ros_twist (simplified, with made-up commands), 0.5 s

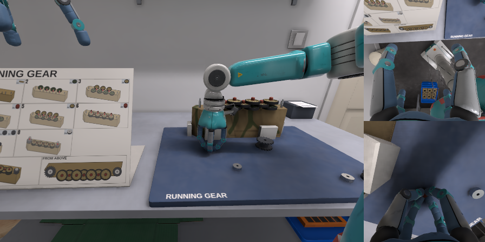R 387 -411 830, 0 0 -100, -53 85 0, 6, tips 0 -9 123, 10 0 123, 0 10 123, -9 0 123. L 416 -52 1112, 0 0 -100, 0 -100 0, 126, tips 0 73 123, 73 0 123, 0 -73 123, -73 0 123. Base. Head -43 21. Camera 145 -63 1077, 68 -64 -36, -68 -73 0

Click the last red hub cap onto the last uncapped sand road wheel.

right_twist: {linear: {x: 0.000, y: 0.000, z: 0.000}, angular: {x: 0.00, y: 0.00, z: 0.00}}
right_gripper: {position: 0.000}
right_thumb: {thumb_x: 0.000, thumb_y: -0.014, thumb_z: 0.007}
right_index: {index_x: 0.016, index_y: 0.002, index_z: 0.010}
right_middle: {middle_x: 0.000, middle_y: 0.019, middle_z: 0.012}
right_ring: {ring_x: -0.020, ring_y: 0.002, ring_z: 0.014}
left_twist: {linear: {x: 0.000, y: 0.000, z: 0.000}, angular: {x: 0.00, y: 0.00, z: 0.00}}
left_gripper: {position: 0.126}
left_thumb: {thumb_x: 0.000, thumb_y: 0.000, thumb_z: 0.000}
left_index: {index_x: 0.000, index_y: 0.000, index_z: 0.000}
left_middle: {middle_x: 0.000, middle_y: 0.000, middle_z: 0.000}
left_ring: {ring_x: 0.000, ring_y: 0.000, ring_z: 0.000}
cmd_vel: {linear: {x: 0.000, y: 0.000}, angular: {z: 0.000}}
head: {pan: 0.00, tilt: 0.00}
